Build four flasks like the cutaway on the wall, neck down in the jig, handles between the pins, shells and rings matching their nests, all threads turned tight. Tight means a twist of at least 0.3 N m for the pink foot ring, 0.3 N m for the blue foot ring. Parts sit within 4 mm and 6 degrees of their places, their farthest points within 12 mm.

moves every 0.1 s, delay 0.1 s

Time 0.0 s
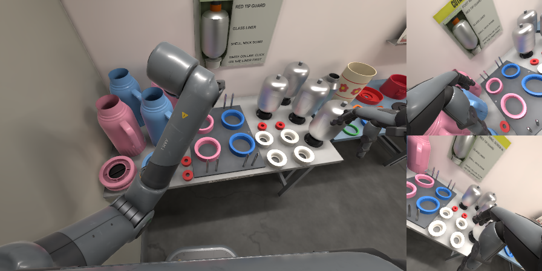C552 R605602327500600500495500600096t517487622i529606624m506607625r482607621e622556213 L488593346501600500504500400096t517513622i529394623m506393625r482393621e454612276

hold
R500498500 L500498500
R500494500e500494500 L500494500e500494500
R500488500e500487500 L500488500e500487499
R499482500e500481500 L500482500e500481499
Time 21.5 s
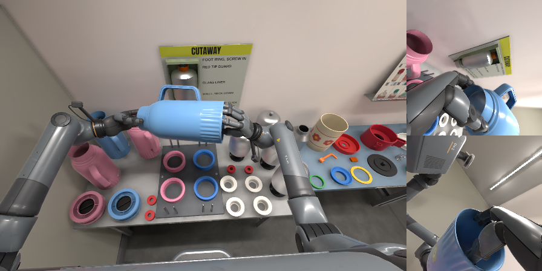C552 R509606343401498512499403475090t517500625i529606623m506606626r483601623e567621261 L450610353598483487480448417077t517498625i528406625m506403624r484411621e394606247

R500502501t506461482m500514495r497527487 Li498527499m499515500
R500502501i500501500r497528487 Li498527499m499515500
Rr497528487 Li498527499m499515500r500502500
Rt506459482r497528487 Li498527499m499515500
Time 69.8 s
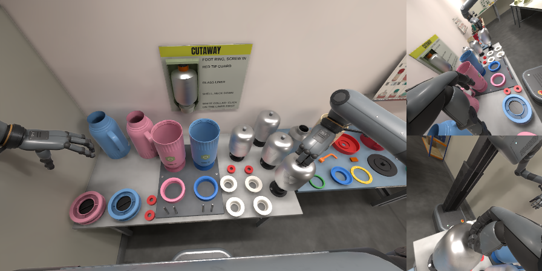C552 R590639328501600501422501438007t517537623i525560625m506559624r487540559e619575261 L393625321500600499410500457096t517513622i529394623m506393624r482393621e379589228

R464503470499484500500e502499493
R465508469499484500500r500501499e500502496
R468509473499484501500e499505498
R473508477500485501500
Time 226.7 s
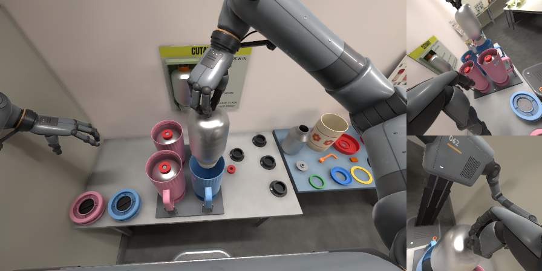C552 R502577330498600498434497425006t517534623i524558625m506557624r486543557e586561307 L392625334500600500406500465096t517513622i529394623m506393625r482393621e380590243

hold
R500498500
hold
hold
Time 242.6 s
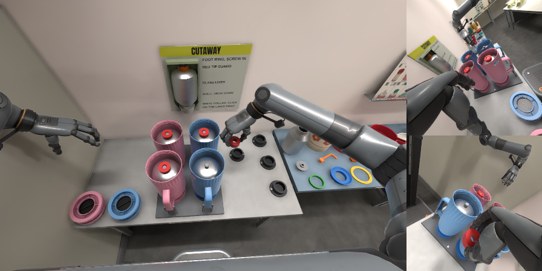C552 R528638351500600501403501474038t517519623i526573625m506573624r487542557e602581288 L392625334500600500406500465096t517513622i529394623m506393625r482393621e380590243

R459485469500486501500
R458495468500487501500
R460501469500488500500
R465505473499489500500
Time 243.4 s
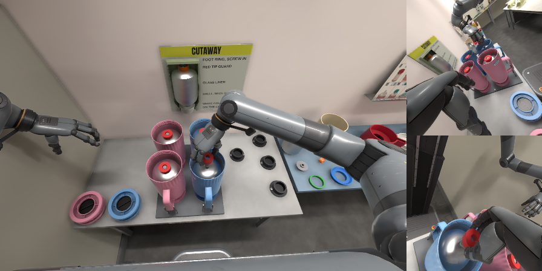C552 R502636330500600501417500445038t517519623i526573625m506573624r487542557e592585294 L393625334500600500406500465096t517513622i529394623m506393625r482393621e381590243

hold
hold
R500500500
hold
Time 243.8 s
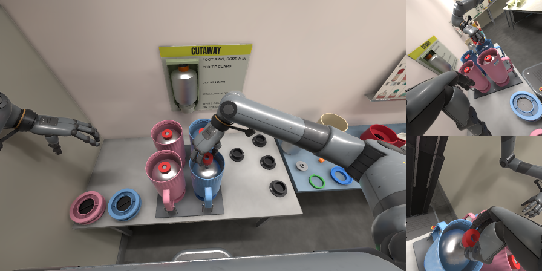C552 R502636330500600501416500445038t517519623i526573625m506573624r487542557e592585294 L392625334500600500407500465096t517513622i529394623m506393625r482393621e380590243

hold
hold
hold
hold
R501500500
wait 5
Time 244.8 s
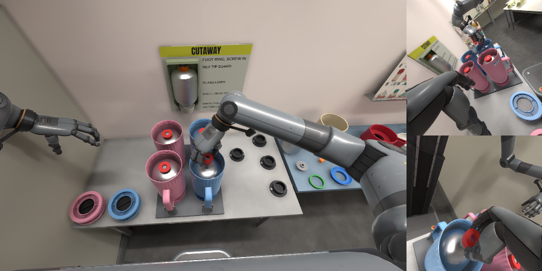C552 R502636330500600501416500445038t517519623i526573625m506573624r487542557e592585294 L392625334500600500406500465096t517513622i529394623m506393625r482393621e380590243

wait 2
R499509499499500499500
R499518498
R500520499
R500517499
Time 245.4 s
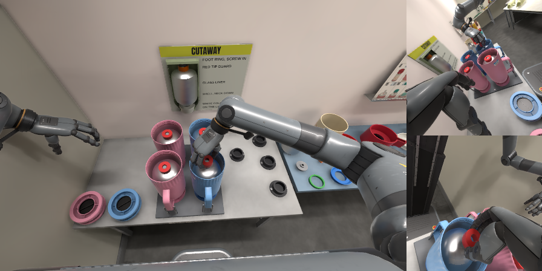C552 R502641330501600500416500445038t517519623i526573625m506573624r487542557e591586294 L392625334500600500407500465096t517513622i529394623m506393625r482393621e380590243

R500514500
R500512500
R501510500
R501507500
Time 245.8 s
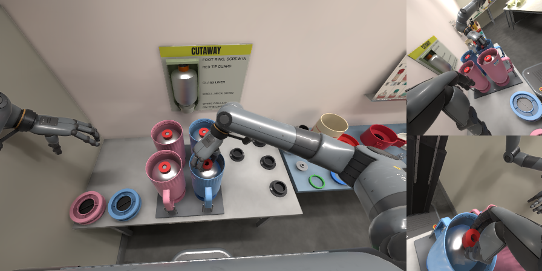C552 R502647330500600500416500445038t517519623i526573625m506573624r487542557e590589293 L392625334500600500406500465096t517513622i529394623m506393625r482393621e380590243

R500504500
hold
hold
hold
hold
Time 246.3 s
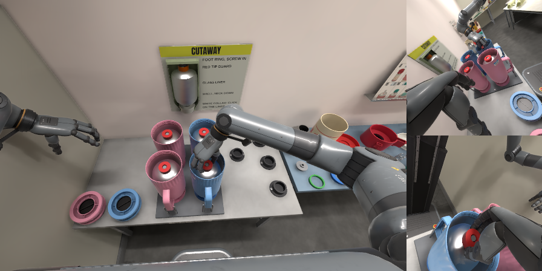C552 R502649330500600500416500445038t517519623i526573625m506573624r487542557e589589293 L392625334500600500406500465096t517513622i529394623m506393625r482393621e380590243

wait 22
Lr501513502
Lr504545493
Lr505561469
Lr503550451
Lr501524454
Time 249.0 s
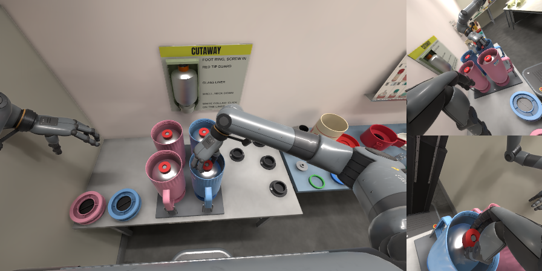C552 R502649330500600500416500445038t517519623i526573625m506573624r487542557e589589293 L392625334500600500407500465096t517513622i529394623m506393625r487447605e380590243

hold
hold
Rt502515497i499492498m500494498r500501500 L504508497500503500500t500499501i500501501m500501500r500500496
R500498500t501507499i500496499m500497499 L508518493500506500500t500494502i499506501m500506500
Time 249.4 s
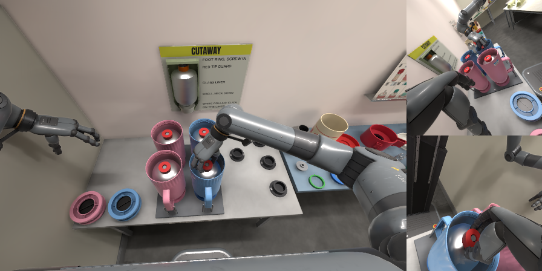C552 R502649330500600500416500445038t517519623i526573625m506573624r487542557e589589293 L393625334500600500406500465096t517513622i529394623m506393625r487460568e380590243

R500490500t500499500i500501500m500501500r500499500e503493503 L512528489500509500500t500488502i499511501m500512500
R501480500r500499500 L515535487500511500500i499514501m500511500
R502471500500502500500t500498500i500502500m500502500 L516540485500512500500t500489500i499512500m500511500
R505466502500504500500t500498500i500502500m500502500 L517542484500512500500t500490500i499512500m500512500
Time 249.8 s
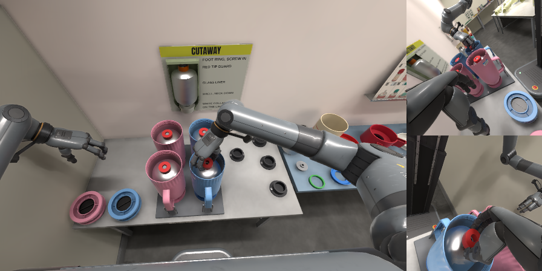C552 R502643330500600500416500445041t517517624i526575625m506575624r487542557e591587294 L398638329500600500402500479079t517502624i528407625m506405625r487460567e382594241

R515467506500507500500t500496500i500504500m500504500 L519543483500512500500t500490500i499511500m500512500
R527472511500510500500t500495500i501506500m500505500r500499504 L519543483500511500500t500488500i500505500m500511500
R537479515499512500500t500497500r500498506 L519542483500510500500i500505500m500505500
R542485518499513500500i500503500m500503500r500498506 L518542483500510500500t500497500m500504500
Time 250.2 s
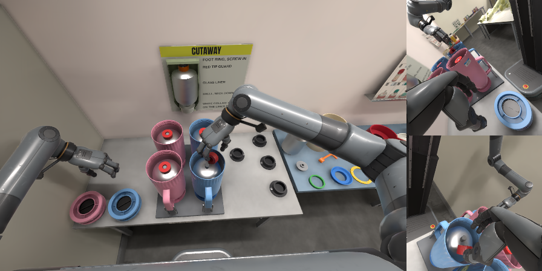C552 R510629334500600501410501456050t517513624i527580625m506579624r487541558e598581292 L406657322501600500400501496055t517489624i527418625m506418625r487460567e386599238

R545489519500513500500r500500506 L518543484500509500500t500498500
R545492520500513500500 L518543484500509500500t500495500i500503500m500505499r500500499
R545495520500513500500r500500503 L518543484500508500500t500499500i500501500m500501500r500500501
R546496520500513500500r500500502e517485484 L518542484500508500500r500500501
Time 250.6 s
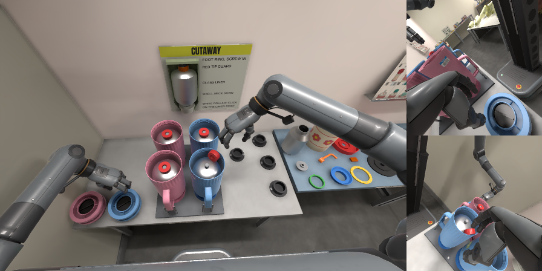C552 R530625342500600500403500475052t517512624i527582625m506581624r487540565e608575284 L414676314501600499401501510046t517485624i526422625m506422624r487460566e390604237

R546497519500514500500 L516538485500507500500i500499500m500498500
R546498520500514499500 L514532487500506501500t500501500
R546499520500513499500 L511524491501504501500r500500499
R545497520501513500500 L507516494501502500500
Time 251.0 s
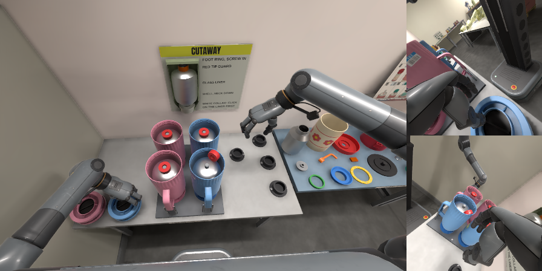C552 R550624350500600500400500495052t517512624i527582625m506581624r487540567e614570277 L420691308501600499402501520048t517486624i526421625m506421624r487460567e395608237

R541498518501512500500 L503509497
R536498515500510500500
R527499511500507500500
R518499507500505499500
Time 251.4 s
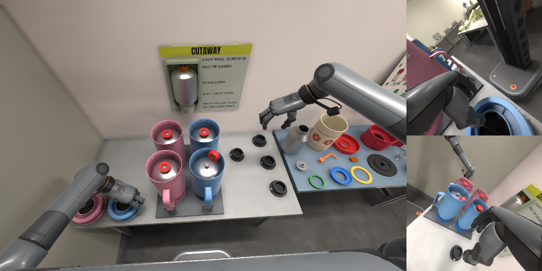C552 R567623358499600501401499512052t517512624i527582625m506581624r487540567e617567274 L422695307501600500402501521048t517486624i526421625m506421624r487460566e397610237

R508499504500503499500
hold
R499500500
hold
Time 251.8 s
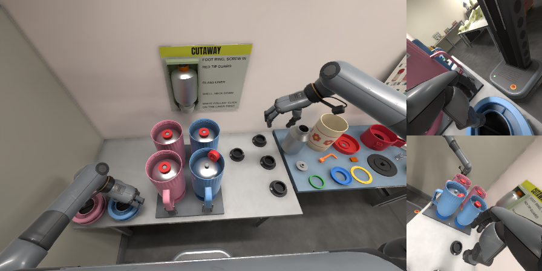C552 R570623359500600501401500515052t517512624i527582625m506581624r487540567e617567273 L422695307501600500402501521048t517486624i526421625m506421624r487460566e397609237

hold
L500509499499501500500
L499518498
R500500500 L499520499
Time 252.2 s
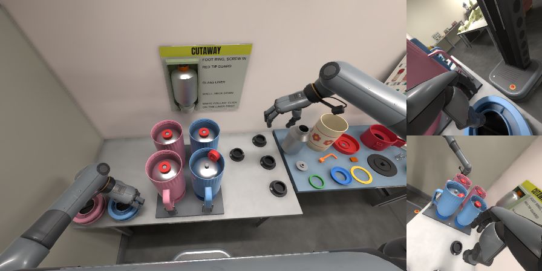C552 R570623359500600501401500515052t517512624i527582625m506581624r487540567e617567273 L421697307501600499402501521048t517486624i526421625m506421624r487460566e397610238

L499516499
L500509499
hold
hold
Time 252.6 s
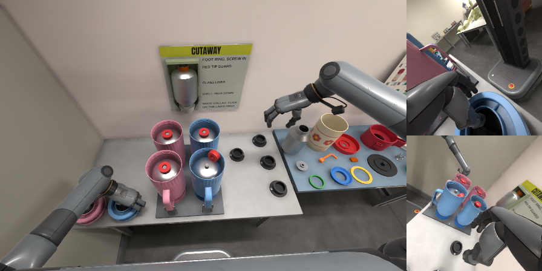C552 R570623359500600501401500515052t517512624i527582625m506581624r487540567e617567273 L421703306501600499402501521048t517486624i526421625m506421624r487460566e399611240

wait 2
Lt500497500i500503500m500503500
Lt500495500i500505500m500505500
Lt500495500
Lt500495500i499505500m500505500
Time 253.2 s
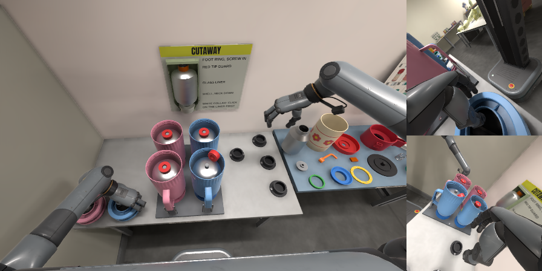C552 R570623359500600501401500515052t517512624i527582625m506581624r487540567e617567273 L421703306501600499402501521044t517484624i526423625m506423624r487460566e399611240

Lt500495500i499506500m500505500
Lt500495500m500505500
Lt500495500i499506500m500505500
Lt500498500i500501500m500501500
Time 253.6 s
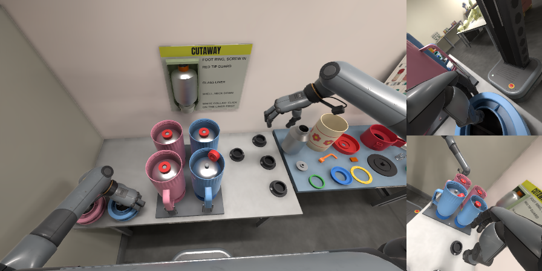C552 R570623359500600501401500515052t517512624i527582625m506581624r487540567e617567273 L421703306501600499402501521033t517479624i526429625m506429625r487460566e399611240

Lt501491498i500504499m500503499r500500499
Lt501482496i499508498m500506498r500500497
L500498500t502478494i499511497m500509497
L500489500499499500500r500500497
L500477500499498500500t502478494i499513497m500511496r500500497
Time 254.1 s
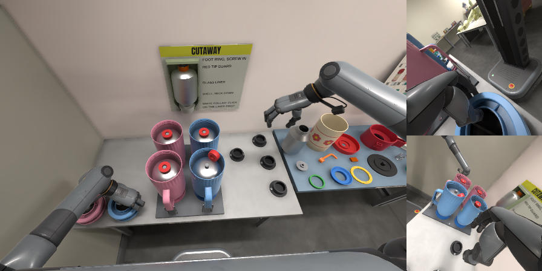C552 R570623359500600501401500515052t517512624i527582625m506581624r487540567e617567273 L421702306501600499402501521030t517476624i526430625m506430624r487460564e399611240

L500463500500495500500
L499453500501491501500r500500497
L499447500500489500500
L500446500500488500500r500500497
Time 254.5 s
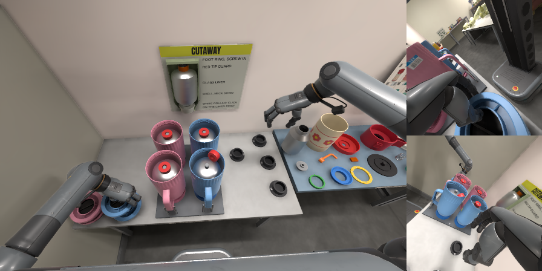C552 R570623359500600501401500515052t517512624i527582625m506581624r487540567e617567273 L421685306500600499401500512029t516477624i526431625m506430624r487460560e394608233

L501446501500488500500
L503446503500487500500
L506446506499487500500t503478494r500499499
L509447508499487499500
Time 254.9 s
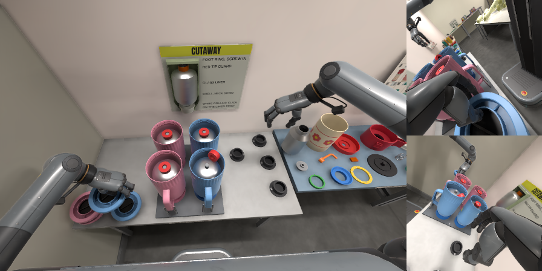C552 R570623359500600501401500515052t517512624i527582625m506581624r487540567e617567273 L422661307500600499400500493029t516477624i526431625m506430624r487460558e389602224

L513450513500487499500
L518454518500486500500m500510497r500499499
L524458523500486500500
L528463527500486500500
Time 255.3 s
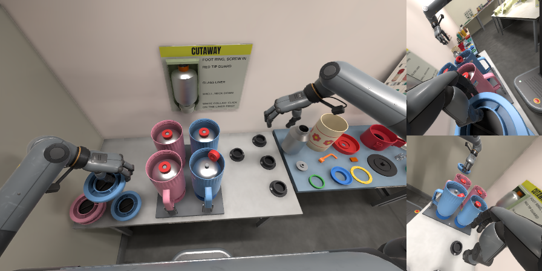C552 R570623359500600501401500515052t517512624i527582625m506581624r487540567e617567273 L429640314500600499404500473029t517477624i526431625m506430624r487458557e388600224

L532469530500485500500
L535475533500484500500e508510535
L537481535500484500500e513512538
L538486536500484500500
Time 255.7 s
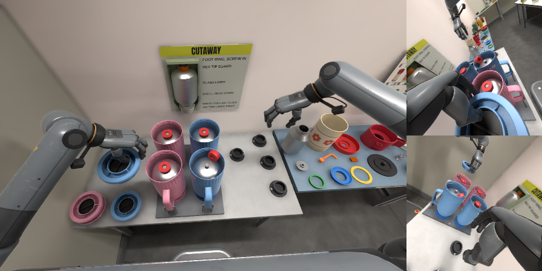C552 R570623359500600501401500515052t517512624i527582625m506581624r487540567e617567273 L443628327500600498412499452029t517477624i526431625m506430624r487458557e389602237

L539489537501483500500
L539491537501482500500
L539491537501482499500
L539491537501482500500
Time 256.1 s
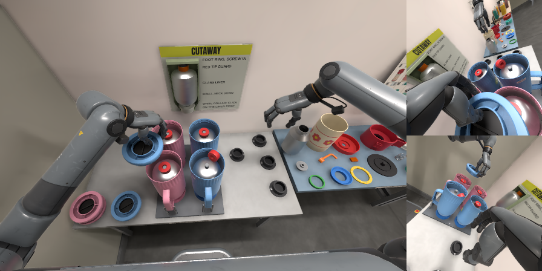C552 R570623359500600501401500515052t517512624i527582625m506581624r487540567e617567273 L460623343500600498428499431029t517477624i526431625m506430624r487458557e397606255

L539492536501481500500
L538493536500481500500
L537495535500481500500
L537497535501481500500
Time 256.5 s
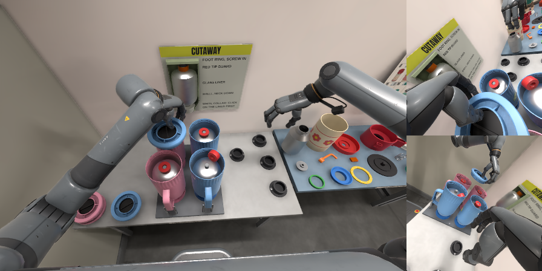C552 R570623359500600501401500515052t517512624i527582625m506581624r487540567e617567273 L476619359501600498450499414029t517477624i526431625m506430624r487458557e410607273

L536501534501481500500
L534505532501481500500
L531512530500482501500
L528519527500482501500e532489519
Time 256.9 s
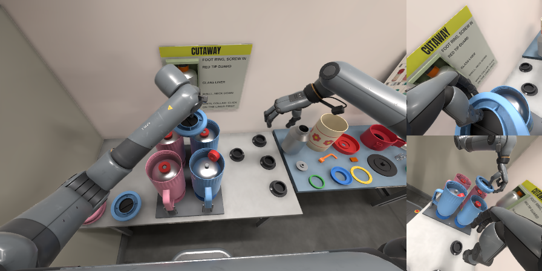C552 R570623359500600501401500515052t517512624i527582625m506581624r487540567e617567273 L492620373501600499476499403029t517477624i526431625m506430624r487458557e427604286

L522525520501483500500e519488515
L514528513501485500500e509489511
L505525507500488500500e504493507
L500518502500492500500e501497503
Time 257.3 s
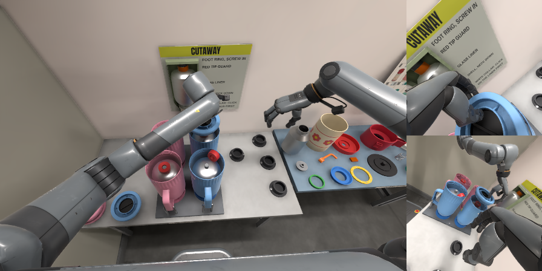C552 R570623359500600501401500515052t517512624i527582625m506581624r487540567e617567273 L501630381500600499499499400029t517477624i526431625m506430624r487458557e437599293

L499509500e500499500
L500503500500499500500
hold
hold
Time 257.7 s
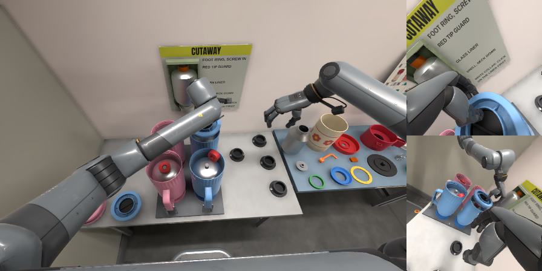C552 R570623359500600501401500515052t517512624i527582625m506581624r487540567e617567273 L501634381500600499505499400029t517477624i526431625m506430624r487458557e438598294

hold
L499503501506500499500
L499505502511500499500
L499506501509500500500
L500505499505500500500
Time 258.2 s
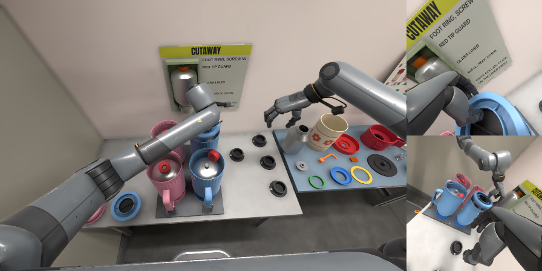C552 R570623359500600501401500515052t517512624i527582625m506581624r487540567e617567273 L501635382501600508505508400029t517477624i526431625m506430624r487458557e436600292

L500504496503500500500
L501502495501500500500
L500501494499500500500
L500501495498500500500
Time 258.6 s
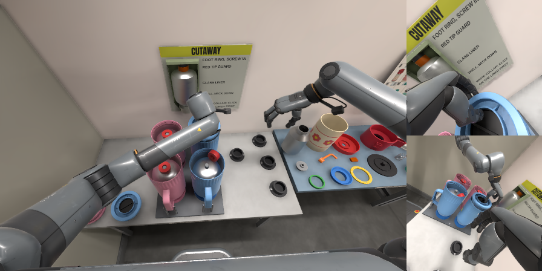C552 R570623359500600501401500515052t517512624i527582625m506581624r487540567e617567273 L501637381501599513505513401029t517477624i526431625m506430624r487458557e435602290

L500504499495500500500
L500507503491500499500
L500507505491500499500
L500507504493500500500
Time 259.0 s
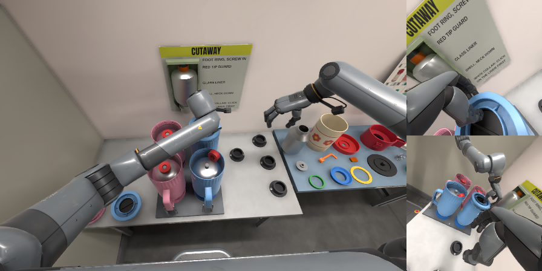C552 R570623359500600501401500515052t517512624i527582625m506581624r487540567e617567273 L501639381501600505505505400029t517477624i526431625m506430624r487458557e436601291

L500504502496500500500
hold
hold
hold
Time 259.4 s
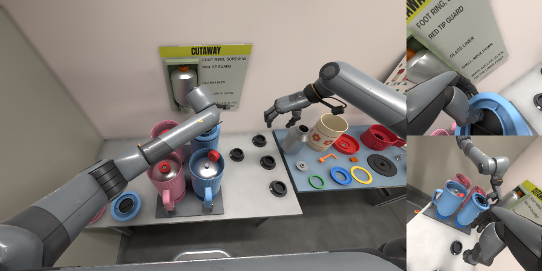C552 R570623359500600501401500515052t517512624i527582625m506581624r487540567e617567273 L501641381501600499505499400029t517477624i526431625m506430624r487458557e438600292

hold
L500502500t502483496i499509498m500508498r500499500
L500503500t501494499i500503499m500503499
Lt500501500i500499500m500499500r500501500
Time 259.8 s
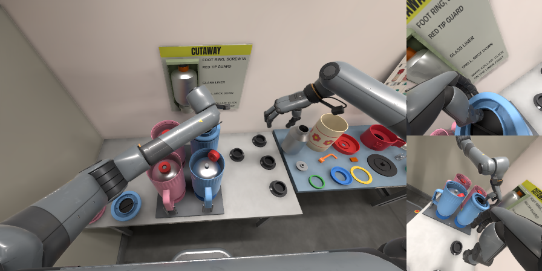C552 R570623359500600501401500515052t517512624i527582625m506581624r487540567e617567273 L501641382502600499505499400030t517477624i526431625m506430624r486458557e438600292

L500497500t500501500i500499500r500501500
L500489500t500502500i500498500m500498500
L500483498t500502500i500498500m500498500
L500486487t500505500i501494500m500494500r500500502e491501499
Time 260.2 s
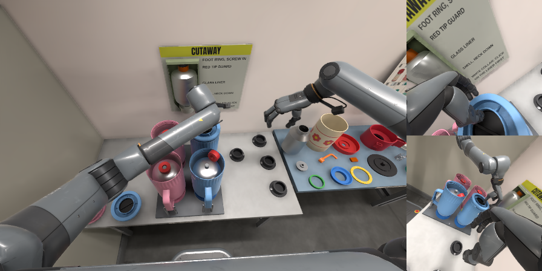C552 R570623359500600501401500515052t517512624i527582625m506581624r487540567e617567273 L501639382502600499505499400034t517479624i526429625m506428625r487458557e438600292

L501493478t500506500i501494500r500501505
L500498483t500504500r500502506
Lr500501506
Lr500500505
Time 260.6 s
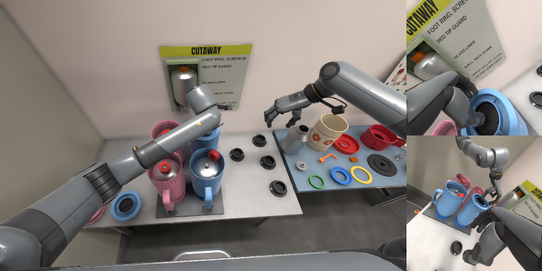C552 R570623359500600501401500515052t517512624i527582625m506581624r487540567e617567273 L501636375502600499505499400045t517484624i526423625m506423625r487460562e435601291

hold
Lr500500502
Lr500500501
hold
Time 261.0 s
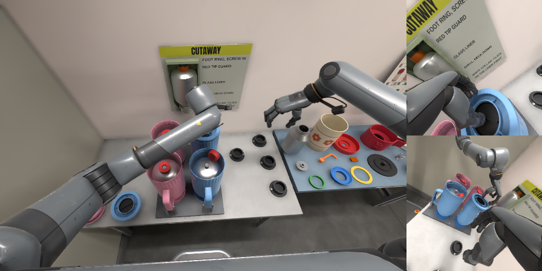C552 R570623359500600501401500515052t517512624i527582625m506581624r487540567e617567273 L501636375502600499505499400045t517485624i526422625m506423625r487460566e435601290

hold
hold
Le509507494
Le518514488
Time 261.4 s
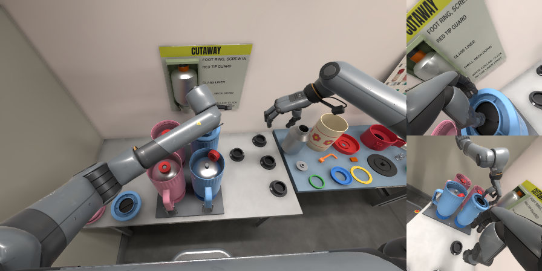C552 R570623359500600501401500515052t517512624i527582625m506581624r487540567e617567273 L501636375502600499505499400045t517485624i526422625m506423625r487460566e435601291

L501501499e522515485
Le520512487
hold
hold
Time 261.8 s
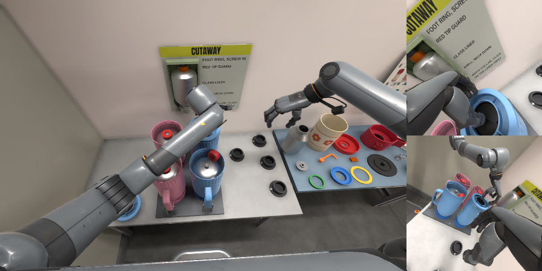C552 R570623359500600501401500515052t517512624i527582625m506581624r487540567e617567273 L501636375502600499505499400045t517485624i526422625m506423625r487460566e443607285

L499500500
hold
hold
L501499492t500503500i500497500m500497500
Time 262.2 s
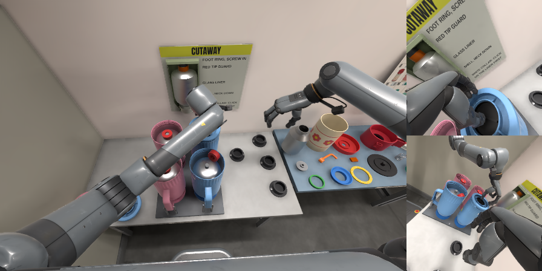C552 R570623359500600501401500515052t517512624i527582625m506581624r487540567e617567273 L501636375502600499505499400045t517485624i526422625m506423625r487460566e444607284

L501499485500500501500t500508500i501492500m500491500e489502497
L501500484t500513500i501487500m500486500e486501499
L500502488m500489500e489501499
L500509493500500500500e494502497
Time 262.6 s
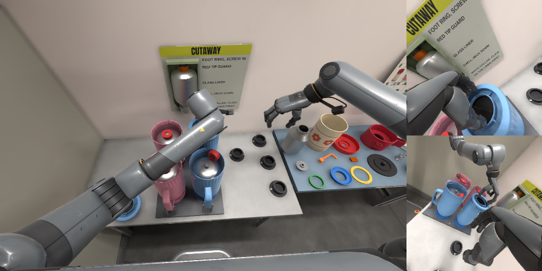C552 R570623359500600501401500515052t517512624i527582625m506581624r487540567e617567273 L501636370501600499505499400064t517494624i527412625m506412625r487460566e440608284

L501514498500504500500
L501511500500523500500
L499508500500542500500
L497508500500552500500m500501500
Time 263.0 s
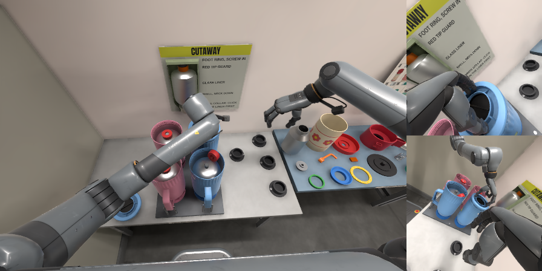C552 R570623359500600501401500515052t517512624i527582625m506581624r487540567e616567274 L502639369501600499482499402074t516500624i528410625m506409625r487460566e435608284

L497507501500554500500t501493501i500501500m500503500r500500499
L497507502501554500500t501487501i500504500m500506500r500500497
L498507502501554499500t501485500i500505500
L499507501500554498500t500498500i500498500m500497500r500500501
